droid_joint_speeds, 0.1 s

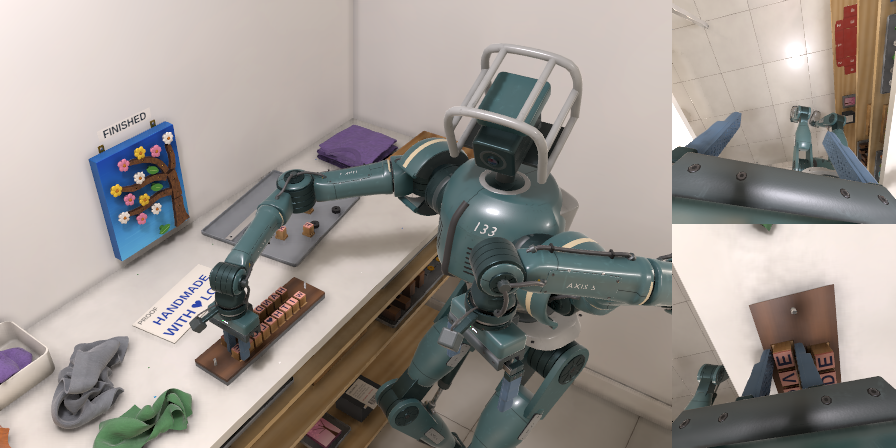R joints 85 27 -93 66 -92 83 15, 577 -178 839, 0 0 -100, 41 -91 0, 30. L joints -9 129 32 98 131 -100 26, 369 348 1164, 0 0 -100, 0 -100 0, 110. Torso joints 335. Base. Camera 866 832 1927, -38 -71 -59, -88 48 -1

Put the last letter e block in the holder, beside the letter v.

[0.00, 0.00, 0.00, 0.00, 0.00, 0.00, 0.00, 0.69, 0.00, 0.00, 0.00, 0.00, 0.00, 0.00, 0.00, 0.00, 0.000, 0.000, 0.000, 0.00]
